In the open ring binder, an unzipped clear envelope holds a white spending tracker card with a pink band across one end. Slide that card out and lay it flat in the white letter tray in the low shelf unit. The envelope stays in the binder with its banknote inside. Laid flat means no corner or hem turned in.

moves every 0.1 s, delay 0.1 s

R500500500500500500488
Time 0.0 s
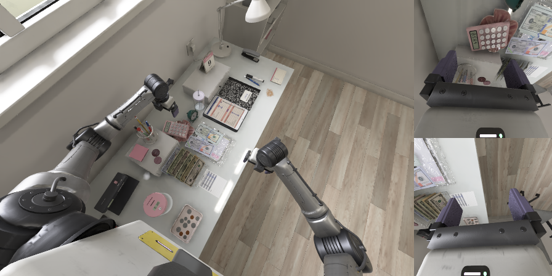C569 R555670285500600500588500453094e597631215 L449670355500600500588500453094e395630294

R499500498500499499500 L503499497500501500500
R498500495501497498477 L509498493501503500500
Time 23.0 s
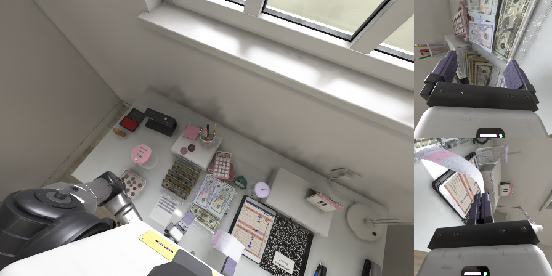C569 R526682193549538579520407532002e577638137 L479694228553554565465584458094e403652258

L477462512499500501500e474484516
L478464513499499501500e476484514
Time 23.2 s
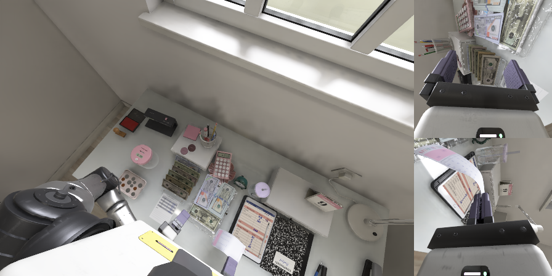C569 R526682193549538579520407532002e578637137 L473686230553556564464583457094e398649261

L483472511499499501500
L488481508
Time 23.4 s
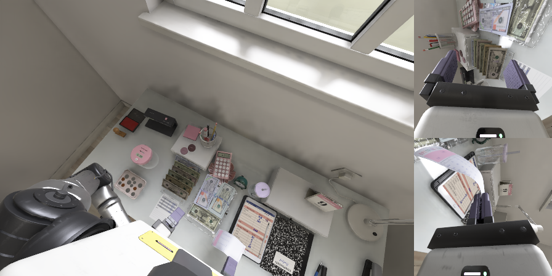C569 R526682193549538579520407532002e578638137 L469679233552557563463582456094e392645264

L495491504
hold
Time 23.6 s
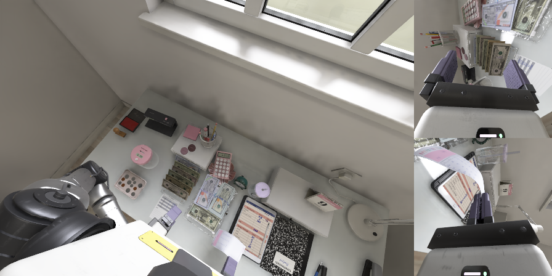C569 R526682193549538579520407532002e578638137 L467676234552558563463582456094e389643266

hold
L500500500
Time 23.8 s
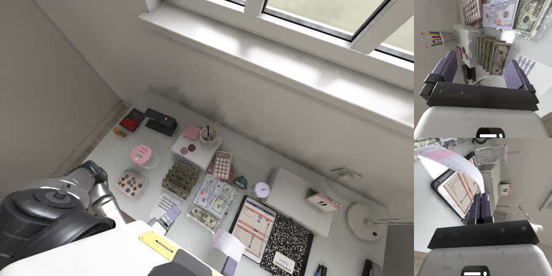C569 R526682193549538579520407532002e577638137 L467676234552557563463582456094e389642266

hold
hold
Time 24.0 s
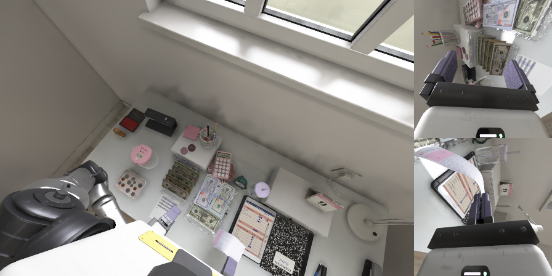C569 R526682193549538579520407532002e577638137 L467676234552557563464582456094e389642266

B500498500
B500494500
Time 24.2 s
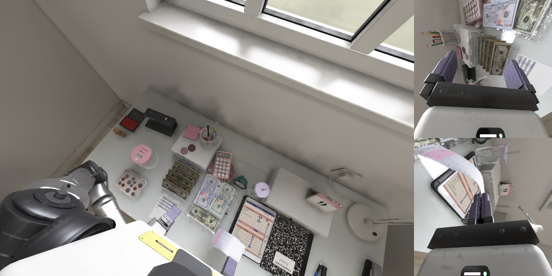C569 R526682193549538579520407532002e577638137 L467676234552557563464582456094e389642266

B500489500
B500484500
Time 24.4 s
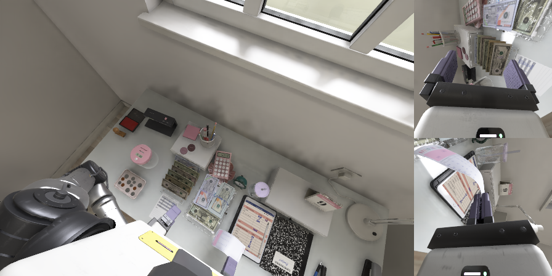C569 R526683193549538579520407532002e577638137 L467676234552557563463582456094e389642266

B500480500
B500476501
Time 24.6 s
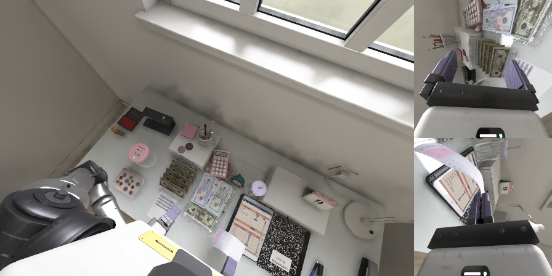C569 R526682193549538579520407532002e577638137 L467676234552557563464582456094e388642267

B499471501
B499467501
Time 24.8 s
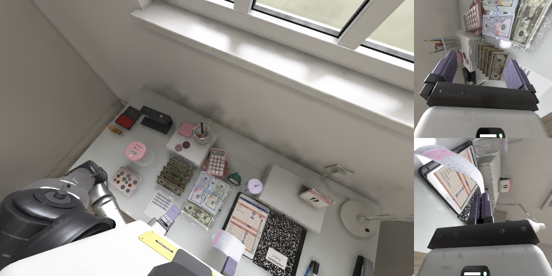C569 R526683193549538579520407532002e576638138 L467676234552557563463582456094e388642267

B500463500
B500459500
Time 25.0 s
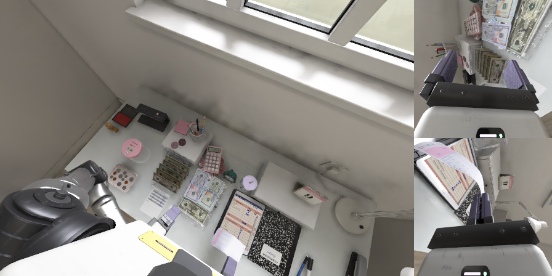C569 R526682193549538578520407532002e576638138 L467676234552557563463582456094e387642267

B499455501
B499451501
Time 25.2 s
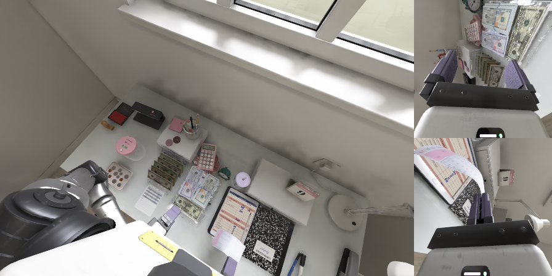C569 R526683194549537579520407532002e575638138 L467676234552557563464582456094e387642267

B499448501
B499445501
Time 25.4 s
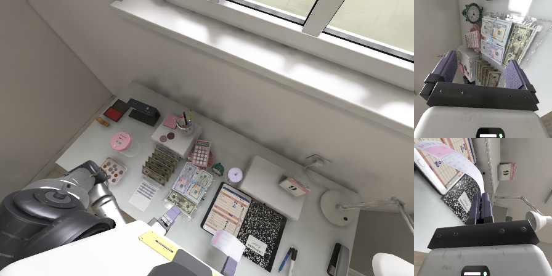C569 R526682193549538578520407532002e575638138 L467676234552557563463582456094e387642268

B499442501
B499439501
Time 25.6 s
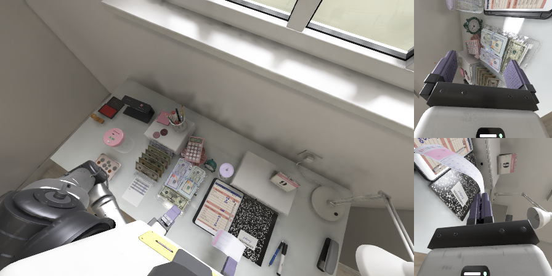C569 R526682193549538579520407532002e575638138 L467676234552557563464582456094e386642268

B499437501
B498434501
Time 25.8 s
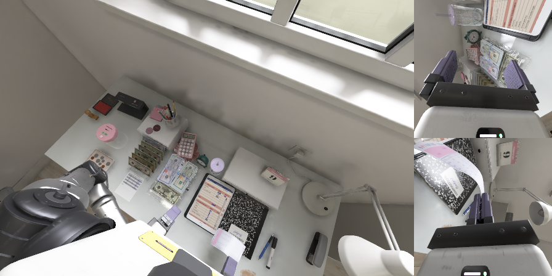C569 R526682193549538579520407532002e574638139 L467676234552557563464582456094e386642268

B498431501
B499430501
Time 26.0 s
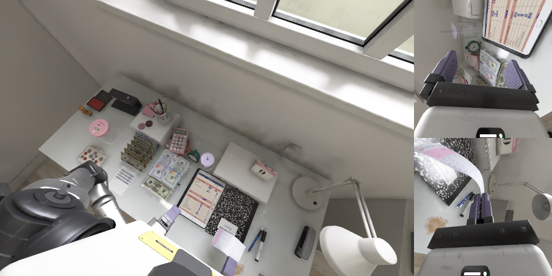C569 R526683193549537579520407532002e574638139 L467676234552557563464582456094e386642268

B498429501
B498427501
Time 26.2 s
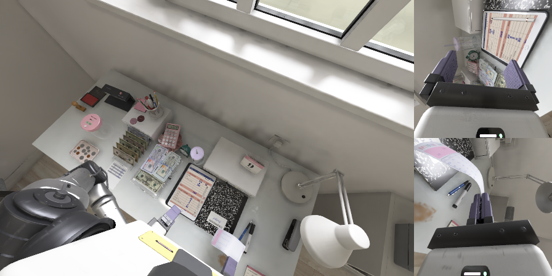C569 R526682193549537579520407532002e574638139 L467676234552557563464582456094e386642268

R499500499 B498425501
B498424501
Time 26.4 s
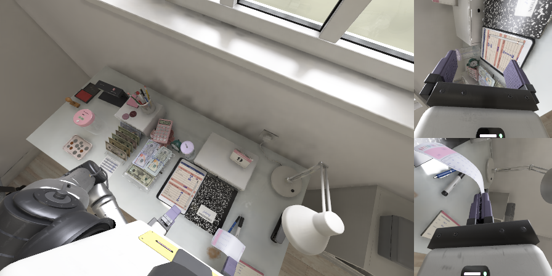C569 R526682193549538578520407532002e574638139 L467676234552557563463582456094e386642268

B498424501
B498424501
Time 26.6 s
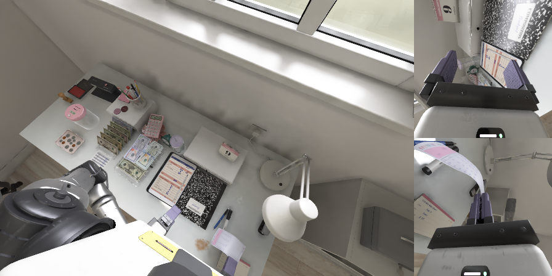C569 R526682193549538579520407532002e574638139 L467676234552557563464582456094e385642268

B498423501
B498424502
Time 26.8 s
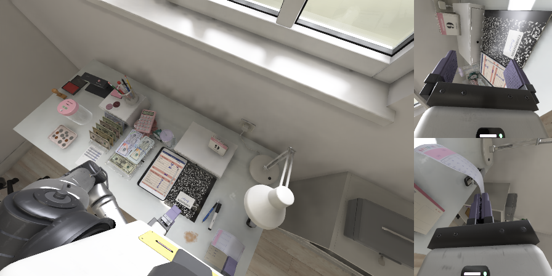C569 R526682193549538579520407532002e574638139 L467676234552557563463582456094e385642268

B498424502
B497425501
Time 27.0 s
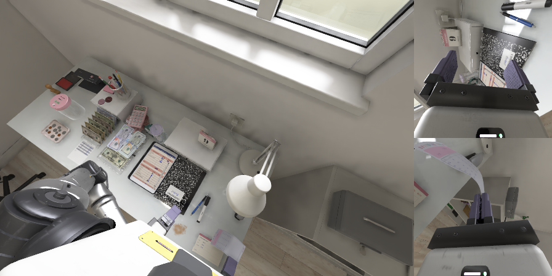C569 R526682193549537579520407532002e574638139 L467676234552557563464582456094e385642268

B497426501
B498427501
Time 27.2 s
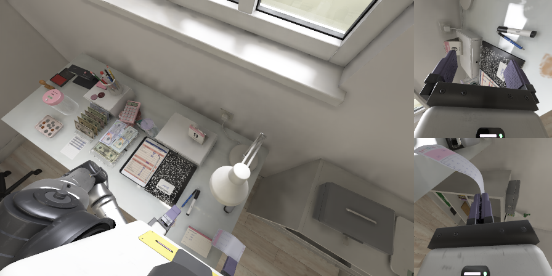C569 R526682193549537579520407532002e574638139 L467676234552557563464582456094e386642268

B498428501
B497430501
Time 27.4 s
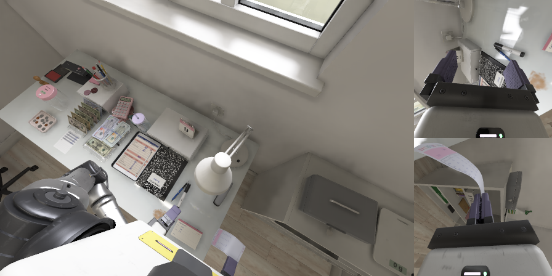C569 R526682193549537579520407532002e574638139 L467676234552557563464582456094e386642268

B497433501
B498435501
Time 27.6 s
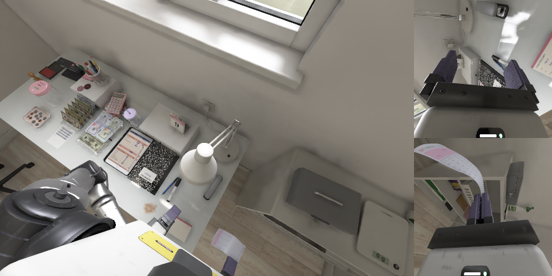C569 R526682193549538579520407532002e574638139 L467676234552557563464582456094e386642268

B498437501
B498440501
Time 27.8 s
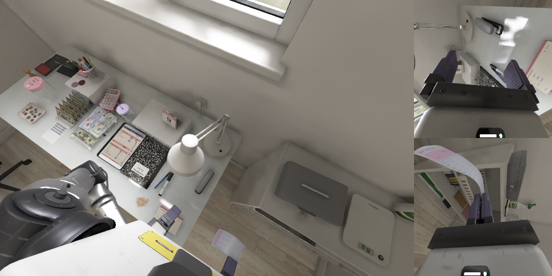C569 R526682193549538579520407532002e574638139 L467676234552557563464582456094e386642268

B498443501
B498446501
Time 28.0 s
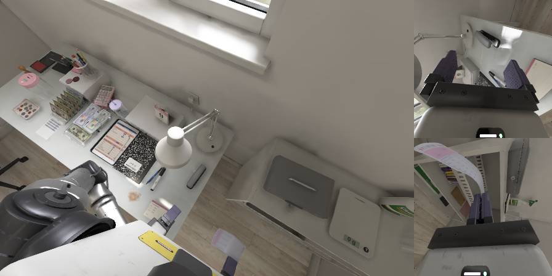C569 R526682193549538579520407532002e575638139 L467676234552557563464582456094e386642268

B498450501
B498453501
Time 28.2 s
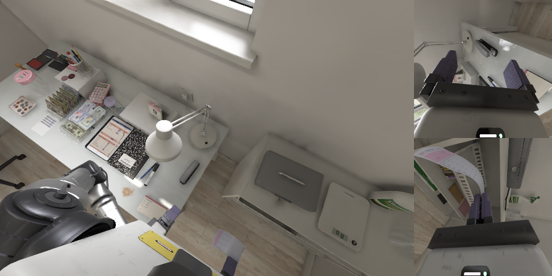C569 R526682193549538579520407532002e575638138 L467676234552557563464582456094e387642268

B498457501
B498461500
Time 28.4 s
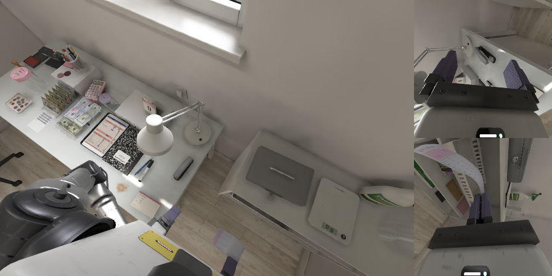C569 R526682193549538579520407532002e575638138 L467676234552557563464582456094e387642267

B498465500
B499469500
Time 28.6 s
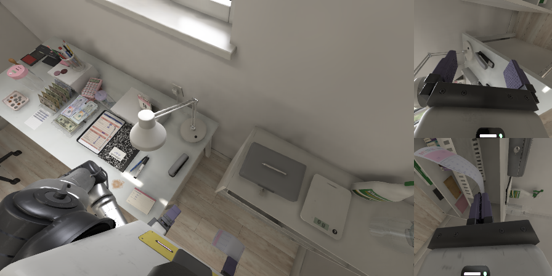C569 R526682193549538579520407532002e576638138 L467676234552557563464582456094e387642267

B499473501
B499477501
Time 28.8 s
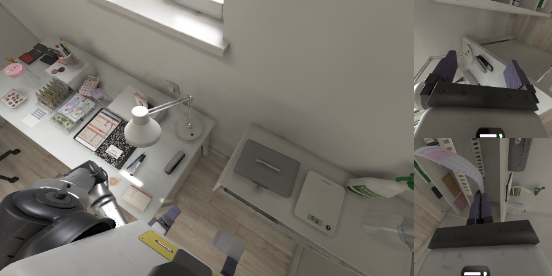C569 R526682193549538579520407532002e576638138 L467676234552557563464582456094e388642267

B499481500
B499486500
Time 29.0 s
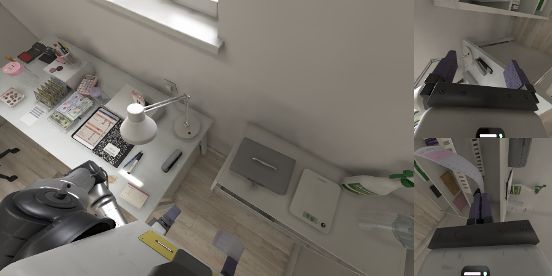C569 R526682193549538579520407532002e577638138 L467676234552557563464582456094e388642267

B500491500
B500496500
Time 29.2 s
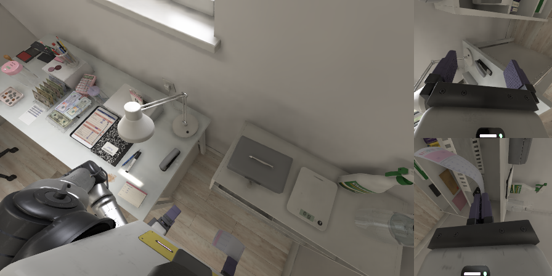C569 R526682193549538579520407532002e577638137 L467676234552557563464582456094e388642266

hold
hold
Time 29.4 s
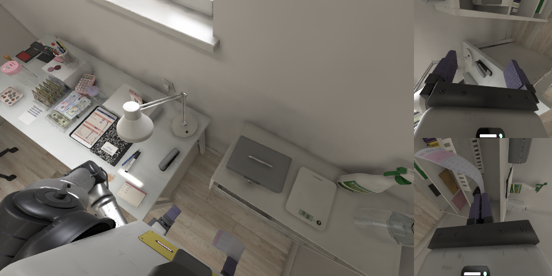C569 R526682194549537579520407532002e577638137 L467676234552557563464582456094e389643266

hold
hold
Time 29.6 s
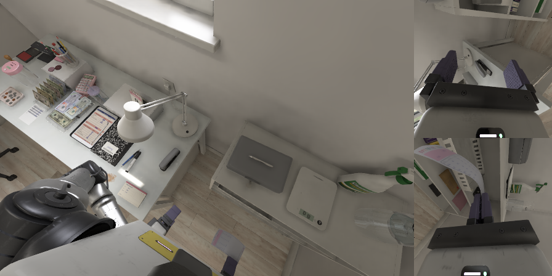C569 R526682193549538579520407532002e578638137 L467676234552557563464582456094e389642266

hold
hold
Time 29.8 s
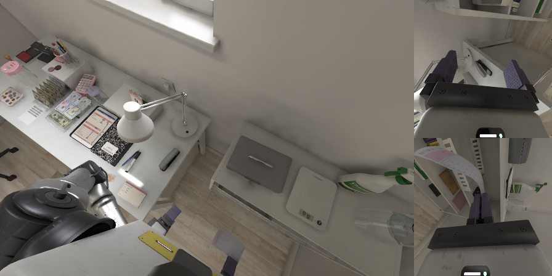C569 R526682193549538579520407532002e577638137 L467676234552557563464582456094e389642266

hold
R501501501
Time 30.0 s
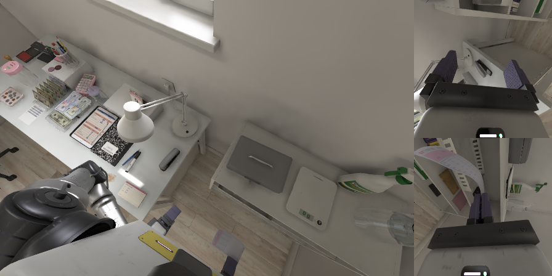C569 R526682193549538579520407532002e577638137 L467676234552557563464582456094e389642266

R504504505501500501500
R508508511502501502500
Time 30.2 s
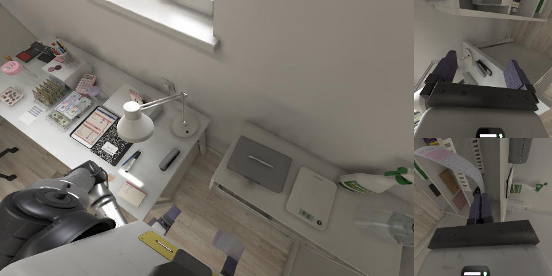C569 R526683194549538579520407532002e578638137 L467676234552557563464582456094e389642266

R515514520503501503500
R521519527504502504500
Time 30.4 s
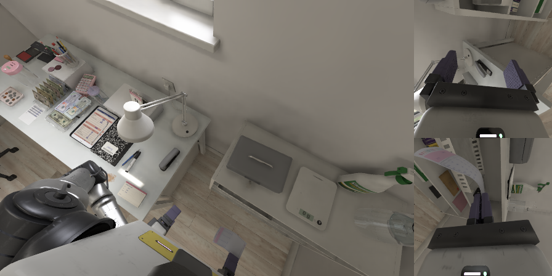C569 R528685197549537579522407530002e578638138 L467676234552557563464582456094e389642266

R525523531505502505500
R527525533506502505500e511504521
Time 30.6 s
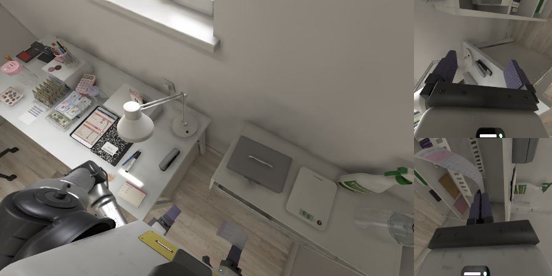C569 R533689203549536579525407526002e580639141 L467676234552557563464582456094e389642266

R527525534506502505500
R527524535505502505500
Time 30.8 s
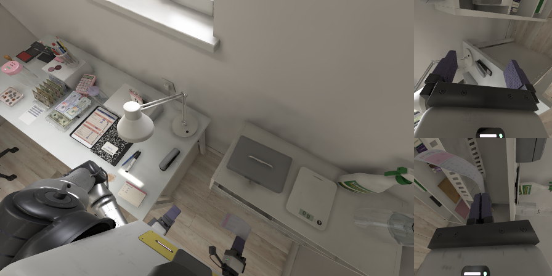C569 R539695210549533580529407521002e582640145 L467676234552557563464582456094e389643266

R526524534504502506500
R525523533504501505500
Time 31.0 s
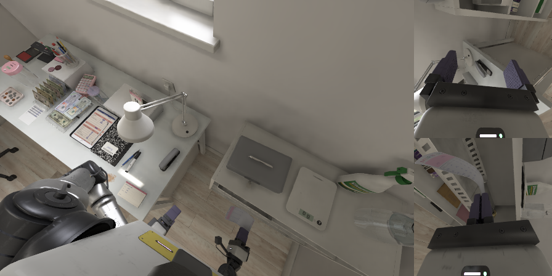C569 R545700218549532581533407517002e584641150 L467676234552557563464582456094e389642266

R524519533502501503500
R523516534499500502500e507503522
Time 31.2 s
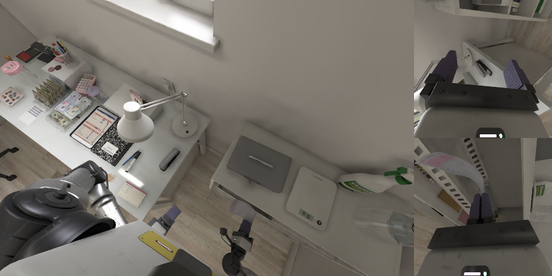C569 R550705225549531582536408514002e584642154 L467676234552557563464582456094e389643266

R521513534497500502500e508502522
R520512533496499501500e507502520
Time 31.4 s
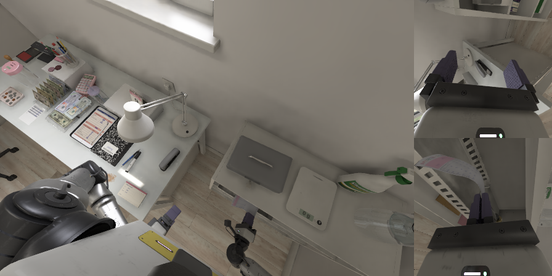C569 R555708232548533581537408515002e586643158 L467676234552557563464582456094e389642266

R519513530495499501500e506501519
R517515527493499500500
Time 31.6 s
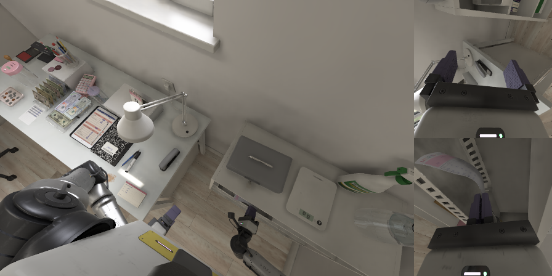C569 R559711239548536580538409518002e587643163 L467676234552557563464582456094e389642266

R515518523491498500500
R513521518489497500500
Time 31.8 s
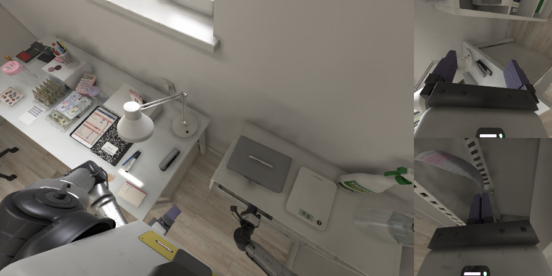C569 R563715245547540579537410523002e588643167 L467676234552557563464582456094e389642266

R511523513487496500500
R509523509486496500500
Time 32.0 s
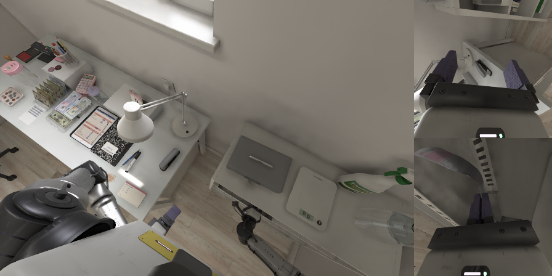C569 R565719249545546576536412532002e588644170 L467676234552557563464582456094e389643266

R507522505485496501500
R506522501484495503500
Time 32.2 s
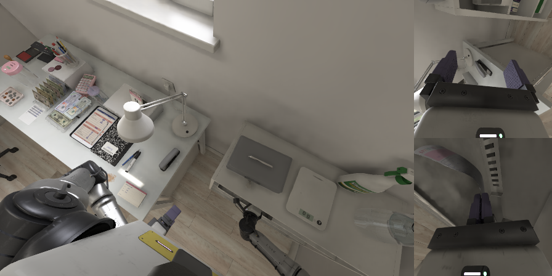C569 R567724251543554572535416542002e589644173 L467676234552557563464582456094e389643266

R506521498485496504500
R507519496486497504500
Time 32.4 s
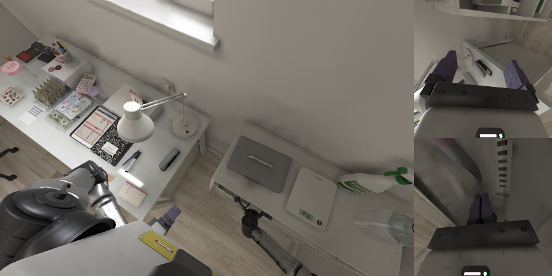C569 R568729251539563567535423552002e589644175 L467676234552557563464582456094e389642266

R505517494489498504500
R505515493491499504500e504498507
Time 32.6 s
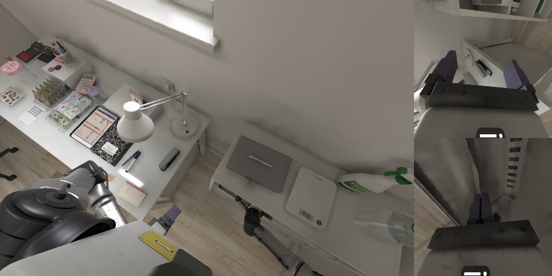C569 R570733250536570561536429560002e590643177 L467676234552557563464582456094e389642266

R503512494494500503500e503498506
R503507497496500502500
